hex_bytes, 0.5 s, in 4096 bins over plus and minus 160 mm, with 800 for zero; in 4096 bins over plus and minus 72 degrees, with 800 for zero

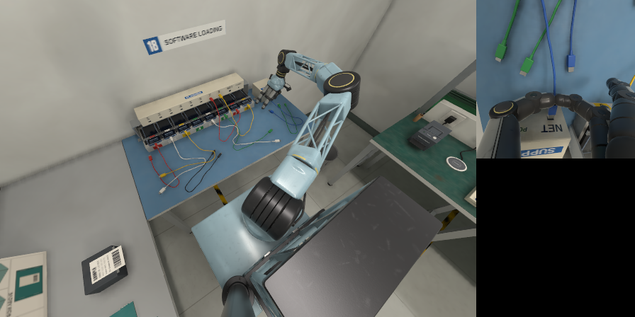R 223 782 968, -19 98 -6, -74 -19 -64, 0, tips 0 -12 158, 30 101 174, 0 7 160, -30 100 174. Base. Camera 1632, 0 85 53, 100 0 0

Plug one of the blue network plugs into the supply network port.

78C7F8825800800800FF38008107F58007E48088007DA7E98007C1812800800800
